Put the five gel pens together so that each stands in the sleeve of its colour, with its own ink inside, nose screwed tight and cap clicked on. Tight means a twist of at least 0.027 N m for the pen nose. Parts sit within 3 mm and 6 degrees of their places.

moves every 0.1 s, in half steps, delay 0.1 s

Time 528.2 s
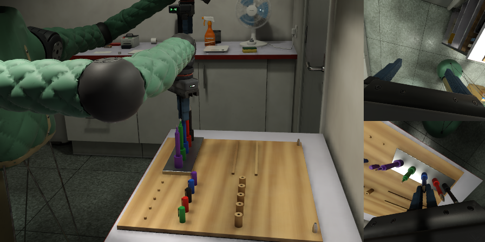C520 R496610548500600500457500590010e462550426 L504567703500600500482500402110e399567746

R498498498500608500500
R498498498500614500500e505496510
R498498498500616500500
R498498498500614500500
R496498498500616500500e503492506
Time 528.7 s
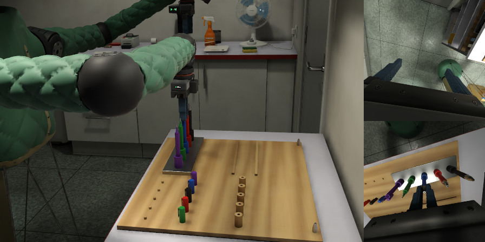C520 R496610548500600500542500591010e462548426 L504567703500600500482500402110e398567746

R498498498500616500500
R498498500500614500500
R498498498500614500500
R498498498500614500500e505494512
R498498498500612500500
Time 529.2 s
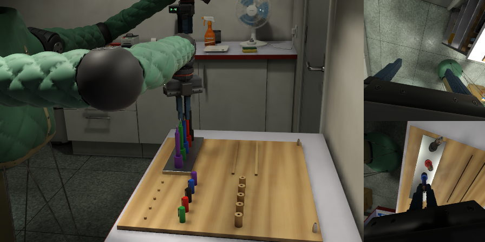C520 R496610548500600500599500511010e462545427 L504567703500600500482500402110e399567746

R498498498500614500500
R498498498500616498500e505492512
R498498498500614498500
R498498500500614500500e505490513
R498498498500614500500
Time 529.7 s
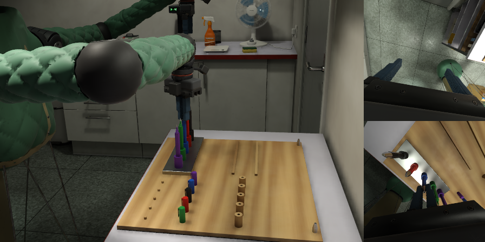C520 R496610548500600500554500416010e461542427 L504567703500600500482500402110e398567746

R498498498500616500500
R498498498500614500500e503488508
R498498498500614500500
R498498498500614498500
R498498498500616498500
